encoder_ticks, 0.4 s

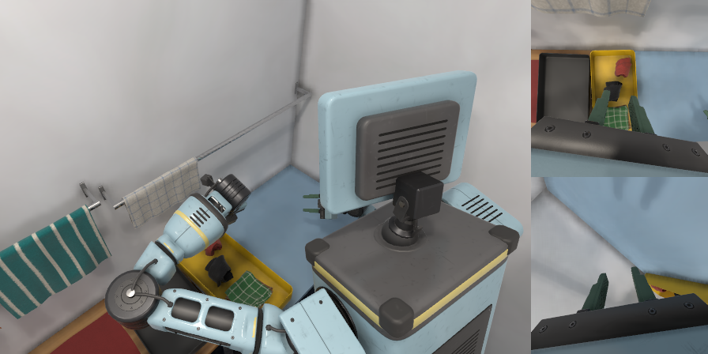R joints 23 13 -14 124 21 -64 -55, 506 -137 137, 76 40 -51, -65 38 -66, 40. L joints 122 55 -88 124 78 -89 71, 471 238 320, 42 4 -91, 4 -100 -3, 33. Torso joints 465. Base. Camera -122 456 1099, 60 -39 -70, -52 -85 2
2306,2192,1888,3454,2288,1320,1420,40,3432,2671,1042,3464,2941,1032,2855,33,465,0,0,2048

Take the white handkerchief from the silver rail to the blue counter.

2309,2191,1888,3457,2288,1317,1421,40,3478,2649,1072,3382,2978,1024,2983,33,463,0,0,2048
